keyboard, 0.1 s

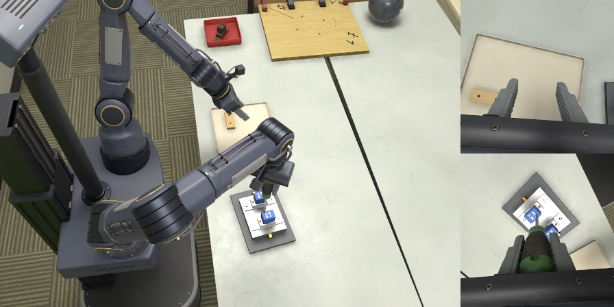R 95 968 575, 0 100 0, -93 0 37, 32. L 37 1054 922, 54 84 8, 26 -8 -96, 51. Base. Camera 1220, 0 82 58, 100 0 0

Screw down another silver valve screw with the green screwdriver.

R> d6 f1 w2 q9 x31
